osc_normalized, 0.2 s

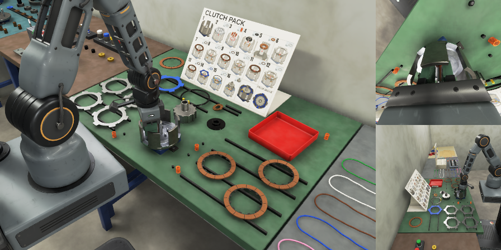R 357 57 60, 0 0 -100, 38 93 0, 18. Base. Camera -58 -631 703, 50 60 -62, 77 -64 -1

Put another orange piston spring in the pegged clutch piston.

[0.001, 0.000, 0.113, 0.000, 0.000, 0.000, 0.49, 0.000, 0.000, 0.000]
